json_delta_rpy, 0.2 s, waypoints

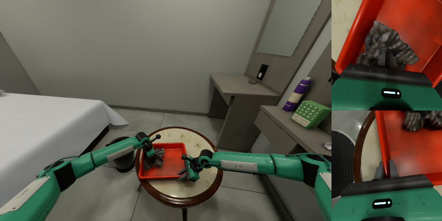R 493 -86 509, 0 58 -82, 100 3 3, 17. L 638 73 495, 13 -31 -94, -92 -38 0, 9. Base. Head 0 32. Camera 142 0 1182, 85 0 -53, 0 -100 0

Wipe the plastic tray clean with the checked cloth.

{"right": {"position": {"x": -0.4, "y": 0.7, "z": -0.3}, "rotation": {"roll": -0.3, "pitch": 1.9, "yaw": 0.0}, "grip": 0.00}, "left": {"position": {"x": -7.8, "y": -46.1, "z": -6.5}, "rotation": {"roll": -5.5, "pitch": -1.9, "yaw": 0.1}, "grip": 0.04}}
